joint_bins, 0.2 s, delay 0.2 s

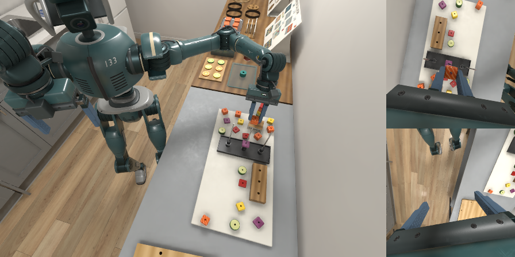R joints 140 7 -108 71 -41 98 -121, 416 -2 1292, 0 0 -100, 0 100 0, 110. L joints 90 106 -77 97 -76 85 -35, 338 561 1090, 33 -17 -93, -45 -89 0, 27. Torso joints 436. Base. Camera 742 250 1659, -57 9 -81, 18 98 -1

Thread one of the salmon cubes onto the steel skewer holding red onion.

128 128 128 129 128 128 128 255 126 126 126 129 127 123 130 55 128 128 128 128
